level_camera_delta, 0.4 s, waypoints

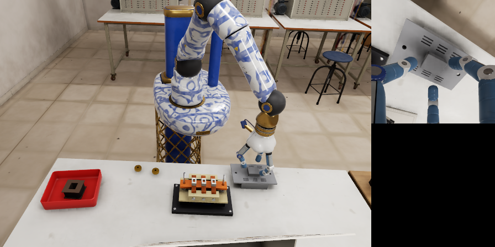R 255 630 628, 0 100 1, 100 0 -2, 54, tips 0 -35 146, 30 17 146, -31 18 146. Base. Camera 703, 2 59 81, 100 -3 0

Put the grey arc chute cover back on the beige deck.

R499519500500500500491t500505500i495498500m504497500 B500500500
